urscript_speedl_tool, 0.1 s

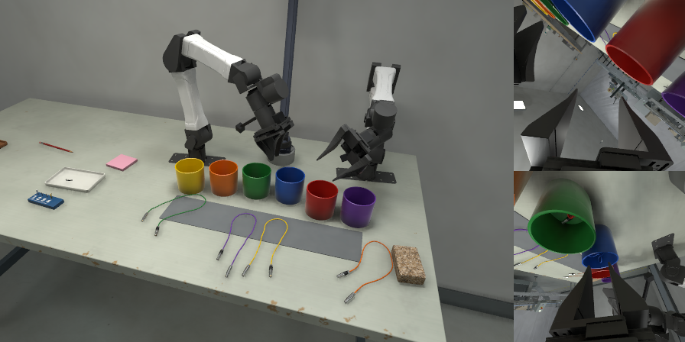R 60 561 937, 47 83 -30, 54 0 84, 29. L 209 540 837, -83 24 -51, 56 50 -67, 71. Camera 691, 1 55 83, 100 -2 0

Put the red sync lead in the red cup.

speedl(in_tool([0.052, -0.097, -0.067, 0.23, -0.04, 0.38]), a=5) # right
rq_move(85) # right
speedl(in_tool([0.025, -0.120, 0.053, -0.05, 0.21, -0.04]), a=5) # left
rq_move(158) # left
